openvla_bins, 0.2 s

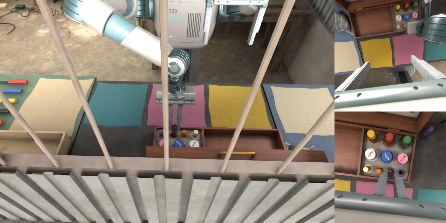R 25 56 859, -1 79 62, -100 -3 3, 17. L 189 -224 715, 1 64 77, -100 -2 3, 128. Base. Camera 784, -1 -64 -77

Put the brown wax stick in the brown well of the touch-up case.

127 129 130 128 128 128 29 128 128 128 128 128 128 255 128 128 128
